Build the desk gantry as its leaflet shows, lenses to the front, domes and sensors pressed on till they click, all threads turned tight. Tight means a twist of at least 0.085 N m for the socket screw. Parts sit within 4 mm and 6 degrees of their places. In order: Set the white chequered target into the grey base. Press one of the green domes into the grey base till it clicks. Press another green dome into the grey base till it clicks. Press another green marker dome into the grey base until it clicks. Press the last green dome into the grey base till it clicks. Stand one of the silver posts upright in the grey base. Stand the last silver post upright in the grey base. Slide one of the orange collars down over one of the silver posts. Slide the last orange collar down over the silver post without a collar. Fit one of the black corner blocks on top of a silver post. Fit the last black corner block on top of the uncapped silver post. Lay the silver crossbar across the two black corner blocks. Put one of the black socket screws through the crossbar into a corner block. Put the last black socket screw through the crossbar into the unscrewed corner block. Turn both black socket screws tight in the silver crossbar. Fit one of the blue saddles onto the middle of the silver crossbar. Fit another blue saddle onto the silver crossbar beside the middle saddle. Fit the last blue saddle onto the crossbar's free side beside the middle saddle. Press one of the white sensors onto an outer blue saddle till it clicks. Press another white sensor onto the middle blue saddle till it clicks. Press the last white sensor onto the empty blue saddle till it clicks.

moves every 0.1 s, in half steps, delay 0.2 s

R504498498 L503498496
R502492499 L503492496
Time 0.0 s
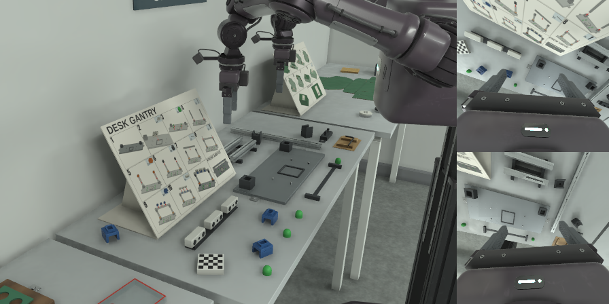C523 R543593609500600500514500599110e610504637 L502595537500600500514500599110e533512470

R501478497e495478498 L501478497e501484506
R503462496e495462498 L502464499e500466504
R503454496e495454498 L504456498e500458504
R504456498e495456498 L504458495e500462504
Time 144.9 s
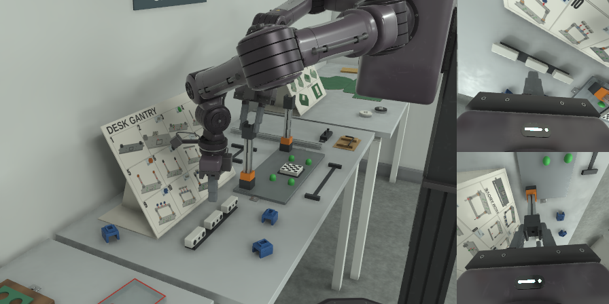C523 R515609545484594470589500454032e569522623 L492635492501600500513500599000e517535430

hold
hold
hold
hold
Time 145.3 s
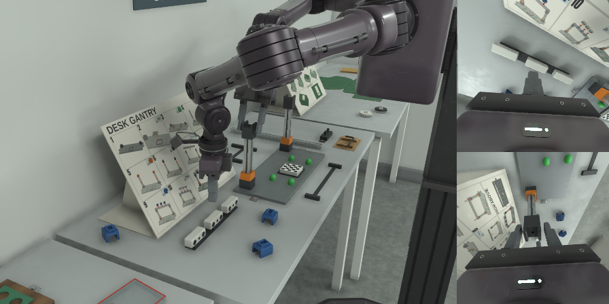C523 R516609545485594471589500454046e569522623 L492635492501600500513500599000e517535430

R503494501
R504488503
R505482506
R506478508
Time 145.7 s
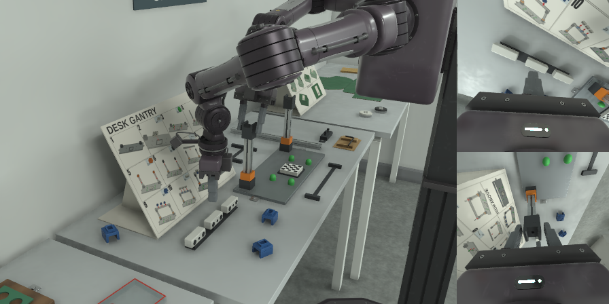C523 R516609545485594471589500454046e569522623 L492635492501600500513500599000e517535430

R507472510
R508468512
R508468516500502500500
R510472524500504500500
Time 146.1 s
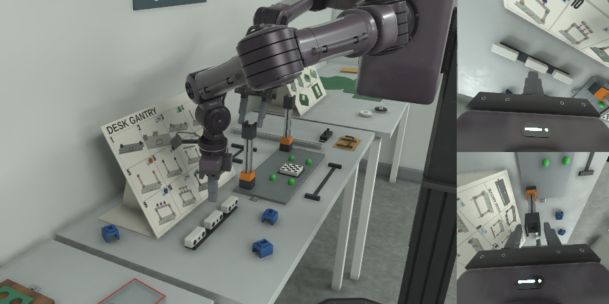C523 R516603547484594470589500454046e571518625 L492635492501600500513500599000e517535430

R510480542499510503500
R510490563498518505500
R512504581496524506500
R513514595496528506500e569510555
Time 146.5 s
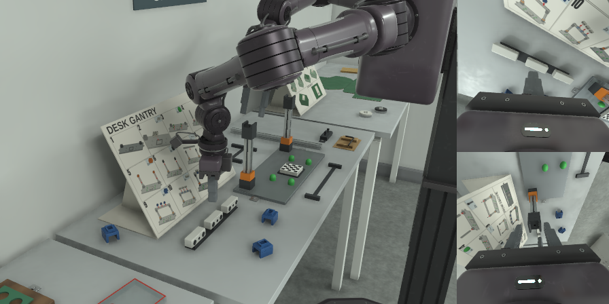C523 R518598554481594471586501449046e578517632 L492635492501600500513499599000e517535430

R513516599496532506500
R511516600495532507500
R512520602495532507500
R513520604496534506500
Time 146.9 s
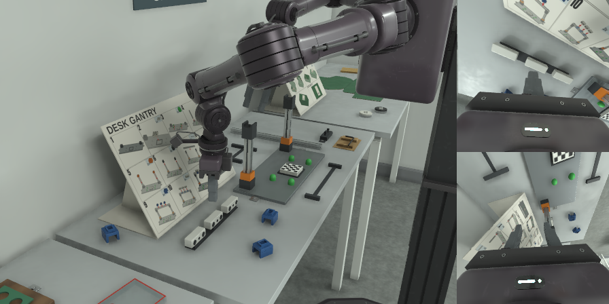C523 R519600572472592474574503433046e591519641 L492635492501600500513500599000e517534430

R513518604496532506500
R513518604496532506500
R510518603496532506500e563510513
R512520602496532506500e563510508
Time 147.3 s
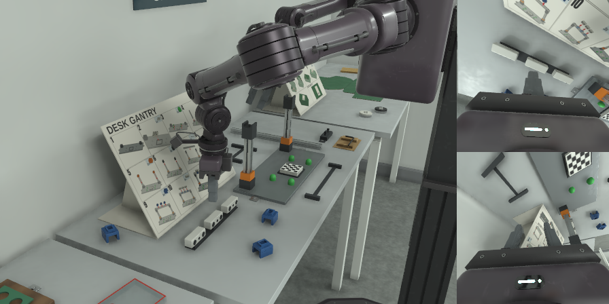C523 R522605595461590478555504417046e609523649 L492635492501600500513500599000e517534430

R513520604497534508500e559512506
R513520604497534508500e553512502
R515520600497534508500e545510500
R520528596497536508500
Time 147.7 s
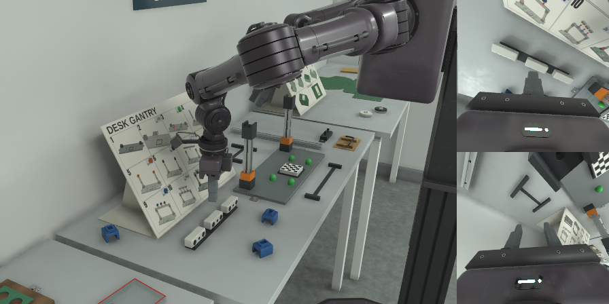C523 R524610621451587488529503404046e627527652 L492635492501600500513500599000e517534430

R527538587497540508500
R536550574498542510500
R544560556499544512500
R553568538501544511500
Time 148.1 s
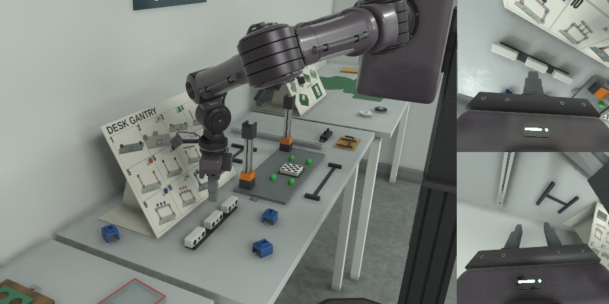C523 R529617642445583502500502400046e637530651 L492635492501600500513500599000e517534430

R554574522503542510500
R552574509503538510500
R542564503502530508500
R530550501501522506500
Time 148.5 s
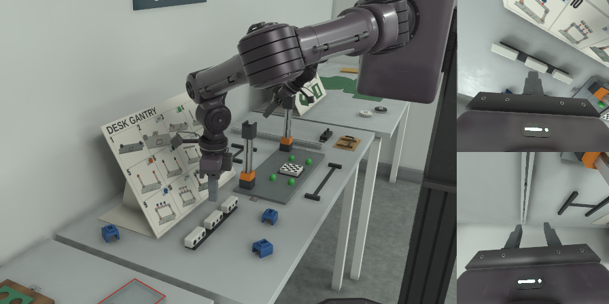C523 R540633649442579521468501405046e642535650 L492635492500600500513500599000e517534430

R518534500502512504500
R508520498e485508501
R504508498500502500500e487500502
hold
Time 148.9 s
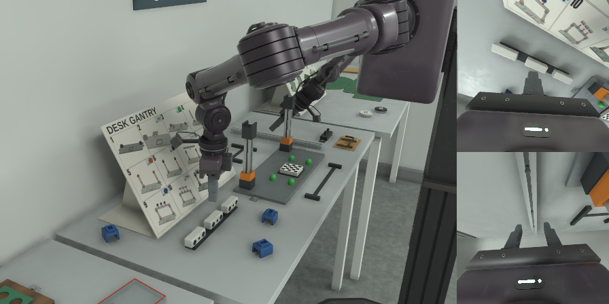C523 R545644650443577529455501411046e639538650 L492635492501600500513500599000e517534430

hold
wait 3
R501498497
hold
hold
